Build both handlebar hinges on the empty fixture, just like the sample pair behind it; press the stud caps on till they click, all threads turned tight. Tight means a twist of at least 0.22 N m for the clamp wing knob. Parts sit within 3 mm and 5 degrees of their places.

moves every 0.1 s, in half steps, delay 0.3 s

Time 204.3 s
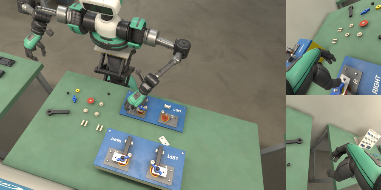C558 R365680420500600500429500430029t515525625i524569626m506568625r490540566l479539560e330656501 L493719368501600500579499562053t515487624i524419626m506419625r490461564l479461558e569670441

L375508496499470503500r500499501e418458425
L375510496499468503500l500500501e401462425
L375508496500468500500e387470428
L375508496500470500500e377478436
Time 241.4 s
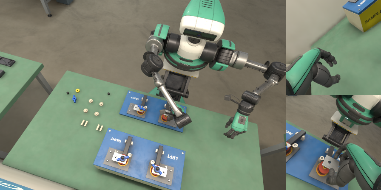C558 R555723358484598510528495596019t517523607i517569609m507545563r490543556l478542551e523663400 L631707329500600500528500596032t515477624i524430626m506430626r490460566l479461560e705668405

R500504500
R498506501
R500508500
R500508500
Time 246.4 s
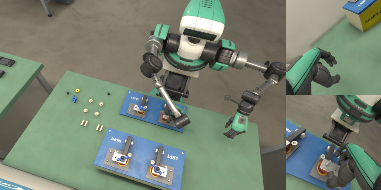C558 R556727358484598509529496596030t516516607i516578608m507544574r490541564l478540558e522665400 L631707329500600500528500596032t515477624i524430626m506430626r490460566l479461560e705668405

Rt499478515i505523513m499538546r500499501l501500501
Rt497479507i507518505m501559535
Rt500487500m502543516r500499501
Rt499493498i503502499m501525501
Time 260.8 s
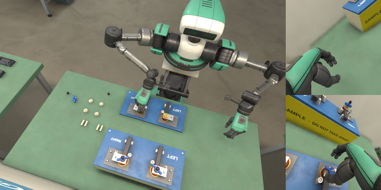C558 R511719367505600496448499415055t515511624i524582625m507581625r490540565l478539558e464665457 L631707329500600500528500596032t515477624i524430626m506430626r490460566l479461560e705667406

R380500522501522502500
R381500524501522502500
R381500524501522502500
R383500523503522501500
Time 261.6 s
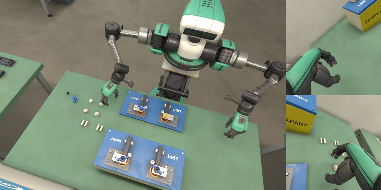C558 R461719377502600497424500435055t515511624i524582625m507581625r490540566l479539560e462675480 L631707329500600500528500596032t515477624i524430626m506430626r490460566l479461560e705667406

R381502524501522502500
R380502522501522502500
R383506523503522501500
R386520520503522501500
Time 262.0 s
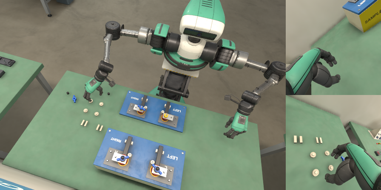C558 R436720382501600499415500447055t515511624i524582625m507581625r490540566l479539560e462676482 L631707329500600500528500596032t515477624i524430626m506430626r490460566l479461560e705667406

R394536519501522502500e499490473 Le498500501
R424554513501518502500e497492474
R456560507501516502500e496496478
R482552504e499502485
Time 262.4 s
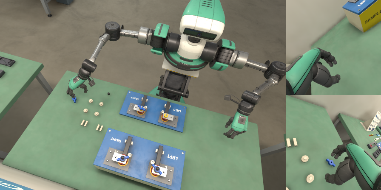C558 R411723387501600500408501461055t515511624i524582625m507581625r490540566l479539560e462675477 L631707329500600500528500596032t515477624i524430626m506430626r490460566l479461560e705667405

R496528499
R502510499
hold
hold
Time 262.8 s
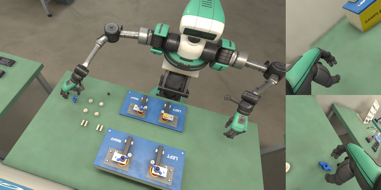C558 R403734389501600501405501470055t515511624i524582625m507581625r490540566l479539560e462674474 L631708329500600500528500596032t515477624i524430626m506430626r490460566l479461560e705668405

R500500500
hold
hold
R500514500t500506500i500495500m499495500
R500530500
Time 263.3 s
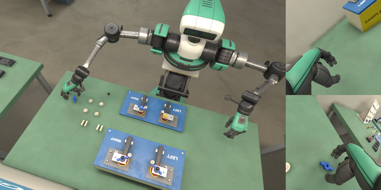C558 R403735389500600500405501470055t515511624i524582625m507581625r490540566l479539560e462674474 L631707329500600500528500596032t515477624i524430626m506430626r490460566l479461560e705668405

R500536500i500495500m500495500
R502530499t500504500i500495500m500495500
R502516499t500504500m500495500
Ri500496500m500495500
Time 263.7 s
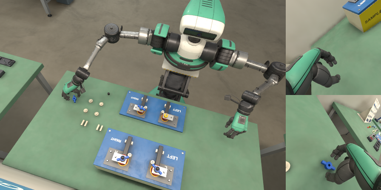C558 R403739389500600501405501470045t515517624i524577625m506576625r490540566l479539560e462675473 L631707329500600500528500596032t515477624i524430626m506430626r490460566l479461560e705668405

Rt500504500i500496500m500495500
Rt500504500i500496500m500495500
Rt500504500i500496500m500495500
Rt500504500i500496500m500495500
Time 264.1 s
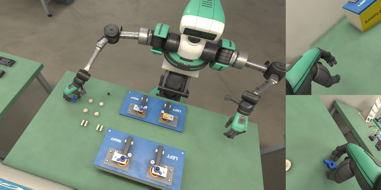C558 R403742389500600500405501470035t515521624i524571625m506570625r490540566l479539560e462675473 L631707329500600500528500596032t515477624i524430626m506430626r490460566l479461560e705668405

Rt500504500i500496500m500495500
Rt500504500i500496500m500495500
Rt500504500i500496500m500495500
Rt500504500i500496500m500495500
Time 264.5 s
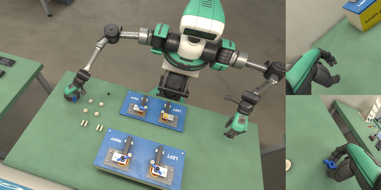C558 R403742389500600500405501470024t515526624i524566625m506563625r490540566l479539560e462675473 L631707329500600500528500596032t515477624i524430626m506430626r490460566l479461560e705668405

Rt500499500i500496500m500500499
Ri500496500m500501499
Rt500502499i500501500m500498499
Rt500509498i499499499m500495499r500500499l500500499
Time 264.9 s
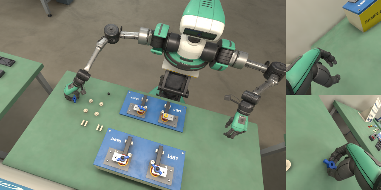C558 R403742389500600500405500470019t515527625i524562625m506560626r490540566l479539560e462675473 L631707329500600500528500596032t515477624i524430626m506430626r490460566l479461560e705668405

Rt501514497i499497499m500494498r500500497l500500497
Rt500512498i499496499
Rt500510498m500494498r500500497l501500497
R500488500i499495499r500500497
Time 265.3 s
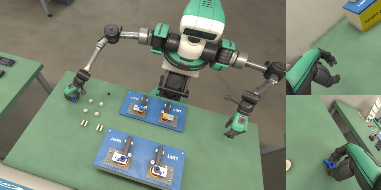C558 R403742389500600500405501470017t516529624i524562625m506560625r490540565l479539558e462675473 L631707329500600500528500596032t515477624i524430626m506430626r490460566l479461560e705668405

R503472501r500500497l501501498
R516446498500488500500r500500497l500500498
R534428494500476500500
R566430489500468500500r500501497l500500498
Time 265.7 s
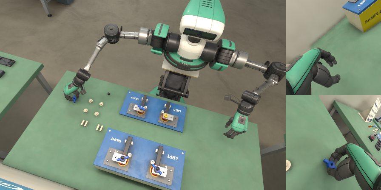C558 R403739389500600500405500470016t516529624i523561625m507559625r490540561l479540555e462675473 L631707329500600500528500596032t515477624i524430626m506430626r490460566l479461560e705668405

R596446483500464500500t500511497l500501498
R613466478500460500500t500513497i499494498m499493497
R619478476500460500500t500514496m499492497r500501499l500501499
R622486477502460499500r500501499l500501499
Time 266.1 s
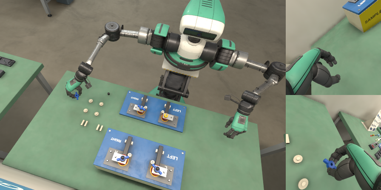C558 R416726387500600500413500451016t516529624i523561626m507559625r490540558l479540553e462676481 L631707329500600500528500596032t515477624i524430626m506430626r490460566l479461560e705668405

R622488477501460497500r500501499
R623490477501460497500r500501499l500501499
R623490477499460498500
R623490477499460498500
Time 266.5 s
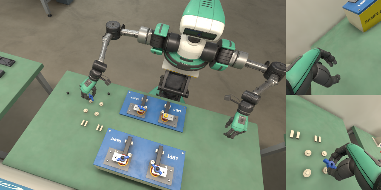C558 R441722381499600501431500428015t516530624i523561625m506559626r490541557l478541551e463677485 L631707329500600500528500596032t515477624i524430626m506430626r490460566l479461560e705668405

R622488477501460497500
R623490477501460497500
R622490477499462498500e496480465 Le498500501
R622490477499462498500e498472458 Le498500501
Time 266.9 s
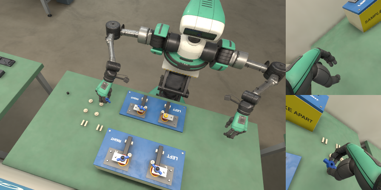C558 R466720376499600500454500411015t516530624i523561625m506559626r490542556l478542551e463676482 L631707329500600500528500596032t515477624i524430626m506430626r490460566l479461560e705668405

R622486477500460500500e498470448
R622490477502460499500e502470442 Le498502501
R622488477501460497500e505470439
R619486476499460498500e510464433 Le499496504
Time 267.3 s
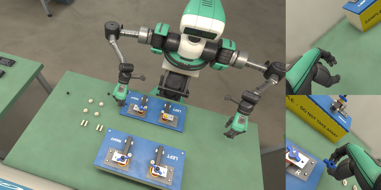C558 R491717371499600500481500402015t516530624i523561625m506559626r490542556l478542551e462671473 L631707329500600500528500596032t515477624i524430626m506430626r490460566l479461560e705668405

R620488478499462498500
R622486477499462498500
R622488477500460500500
R621492476500460500500e534468418
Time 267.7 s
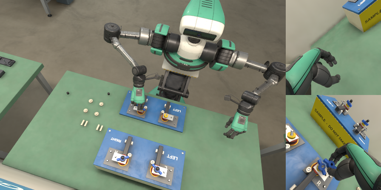C558 R517715366500600501509501400015t516530624i523561625m506559626r490542556l478542551e464663459 L631707329500600500528500596032t515477624i524430626m506430626r490460566l479461560e705667405

R617498477499462498500e541472419
R598510482499468498500
R574522486499474498500
R540524492499484498500
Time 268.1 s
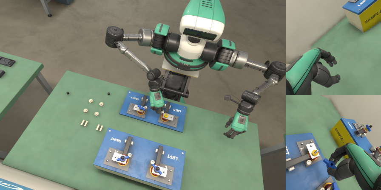C558 R542713361499600501537501407015t516530624i523561625m506559626r490542556l478542551e471657441 L631707329500600500528500596032t515477624i524430626m506430626r490460566l479461560e705667405

R514520497
R500510500t499513496m500492496r499501500
R498504501
hold
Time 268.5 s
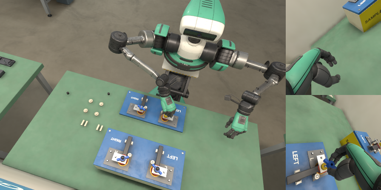C558 R552718359500600501548501413015t516530624i523561625m506559626r490542556l478542551e475657433 L631707329500600500528500596032t515477624i524430626m506430626r490460566l479461560e705668405

Rt499509498i500496499m499494497
hold
R499500498497500499500
R501502497497500497500i500497499
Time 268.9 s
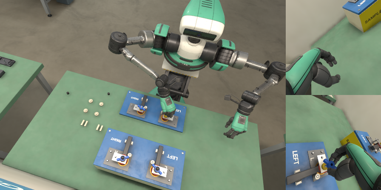C558 R552718359500600501548501412016t515529624i523561625m506559625r490543556l478542551e475658433 L631707329500600500528500596032t515477624i524430626m506430626r490460566l479461560e705668405

R501502497497500499500
R502502499
R500504500
R500506500
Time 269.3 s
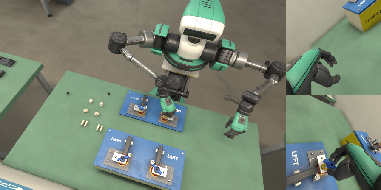C558 R552719358501600499548499412016t515529625i524561625m506558625r490543556l478542551e475658434 L631707329500600500528500596032t515477624i524430626m506430626r490460566l479461560e705668405

R500506500
R500504500
R500506500
R500508500
